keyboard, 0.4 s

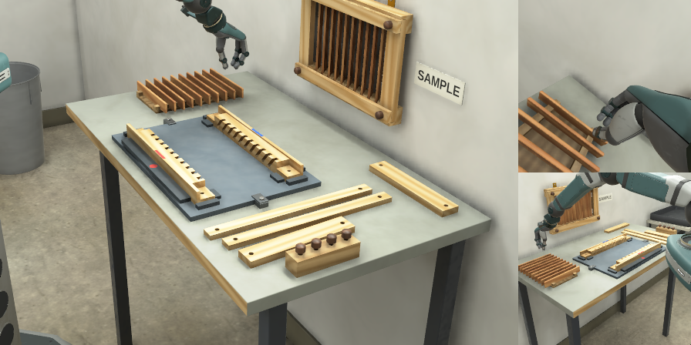R -72 678 1982, -4 100 9, 86 -1 51, 12, tips 15 33 124, 21 60 125, 4 61 126. Base. Camera 763, 1 46 89, 100 -1 0

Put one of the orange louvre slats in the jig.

> a7 f32 w34 i2 e1 j1
